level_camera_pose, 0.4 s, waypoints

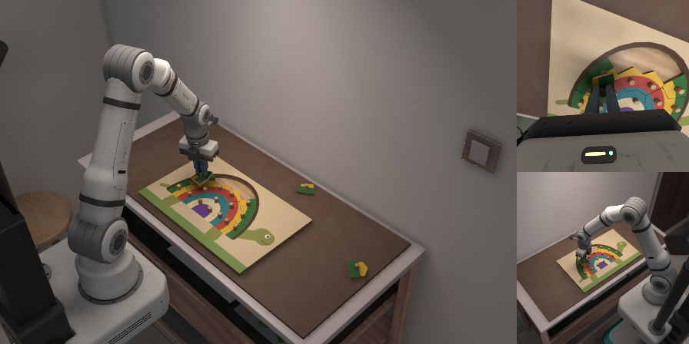R -212 1191 1439, -1 100 1, 91 1 -41, 11. Base. Camera 2068, -2 64 77, 100 3 0
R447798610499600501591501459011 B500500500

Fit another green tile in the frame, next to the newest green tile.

R473798601501600500597499526000
